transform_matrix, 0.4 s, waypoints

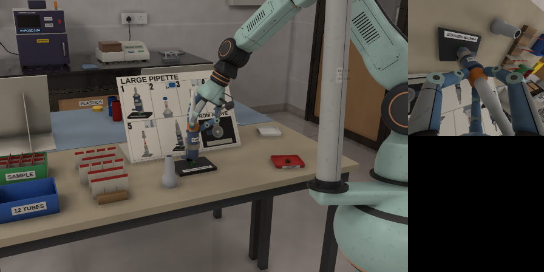R 301 494 151, -3 46 -89, -8 88 46, 33, tips 0 -23 145, 23 11 146, -22 13 146. Base. Camera -902 532 555, 94 -5 -35, -5 -100 1
matrix: -0.996 -0.081 -0.029 0.301 -0.085 0.882 0.464 0.494 -0.012 0.465 -0.885 0.151; gripper: 0.033; thumb: 0.000 -0.023 0.145; index: 0.023 0.011 0.146; middle: -0.022 0.013 0.146
base: 0.000 0.000 0.000

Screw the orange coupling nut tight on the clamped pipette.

matrix: -0.931 0.316 0.181 0.298 0.364 0.822 0.438 0.496 -0.010 0.474 -0.881 0.151; gripper: 0.018; thumb: 0.000 -0.018 0.143; index: 0.010 0.008 0.141; middle: -0.013 0.008 0.143
